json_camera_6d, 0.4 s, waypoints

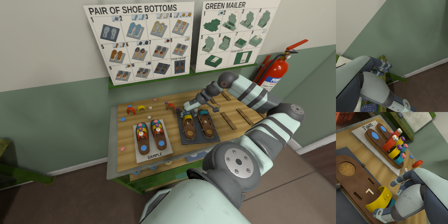R 114 23 633, -1 65 76, -100 6 -7, 37, tips 13 5 105, 12 73 105, 5 37 62, -8 34 55. L -530 238 253, 0 65 76, 66 57 -49, 81, tips 13 10 103, 18 -89 104, 3 -89 105, -11 -90 102. Base. Head -41 49. Camera 1454, 0 -65 -76
{"right": {"position": [0.114, 0.023, 0.633], "rotation": [0.090, 0.756, -0.649, -0.996, 0.063, -0.066], "gripper": 0.037, "thumb": [0.013, 0.005, 0.105], "index": [0.012, 0.073, 0.105], "middle": [0.005, 0.037, 0.062], "ring": [-0.008, 0.034, 0.055]}, "left": {"position": [-0.530, 0.238, 0.253], "rotation": [0.752, -0.500, 0.430, 0.659, 0.569, -0.492], "gripper": 0.081, "thumb": [0.013, 0.010, 0.103], "index": [0.018, -0.089, 0.104], "middle": [0.003, -0.089, 0.105], "ring": [-0.011, -0.090, 0.102]}, "base": [0.000, 0.000, 0.000], "head": [-0.719, 0.859]}

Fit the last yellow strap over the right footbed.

{"right": {"position": [0.094, 0.003, 0.617], "rotation": [0.099, 0.774, -0.625, -0.995, 0.056, -0.088], "gripper": 0.039, "thumb": [0.013, 0.003, 0.105], "index": [0.012, 0.074, 0.105], "middle": [0.005, 0.037, 0.062], "ring": [-0.008, 0.034, 0.055]}, "left": {"position": [-0.530, 0.238, 0.254], "rotation": [0.752, -0.499, 0.430, 0.659, 0.569, -0.492], "gripper": 0.081, "thumb": [0.013, 0.010, 0.103], "index": [0.018, -0.089, 0.104], "middle": [0.003, -0.089, 0.105], "ring": [-0.011, -0.090, 0.102]}, "base": [0.000, 0.000, 0.000], "head": [-0.719, 0.859]}
